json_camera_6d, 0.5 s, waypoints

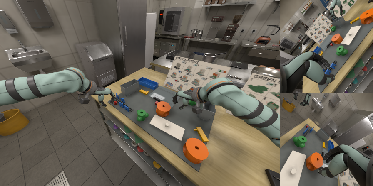R 196 60 477, -2 69 72, -47 -65 60, 24, tips 13 21 105, 18 57 105, 4 58 105. L -164 53 487, 1 78 63, -73 44 -53, 24, tips 13 -21 104, 18 -58 105, 4 -57 106. Base. Camera 548, 0 -78 -63
{"right": {"position": [0.196, 0.060, 0.477], "rotation": [-0.882, 0.327, -0.339, -0.470, -0.646, 0.601], "gripper": 0.024, "thumb": [0.013, 0.021, 0.105], "index": [0.018, 0.057, 0.105], "middle": [0.004, 0.058, 0.105]}, "left": {"position": [-0.164, 0.053, 0.487], "rotation": [0.685, 0.456, -0.568, -0.728, 0.437, -0.528], "gripper": 0.024, "thumb": [0.013, -0.021, 0.104], "index": [0.018, -0.058, 0.105], "middle": [0.004, -0.057, 0.106]}, "base": [0.000, 0.000, 0.000]}

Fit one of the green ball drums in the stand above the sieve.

{"right": {"position": [0.232, 0.044, 0.507], "rotation": [-0.914, 0.277, -0.295, -0.404, -0.652, 0.642], "gripper": 0.056, "thumb": [0.013, 0.004, 0.105], "index": [0.018, 0.075, 0.105], "middle": [0.004, 0.075, 0.105]}, "left": {"position": [-0.135, 0.053, 0.498], "rotation": [0.661, 0.469, -0.586, -0.751, 0.421, -0.509], "gripper": 0.057, "thumb": [0.013, -0.003, 0.104], "index": [0.018, -0.076, 0.105], "middle": [0.004, -0.076, 0.106]}, "base": [0.000, 0.000, 0.000]}
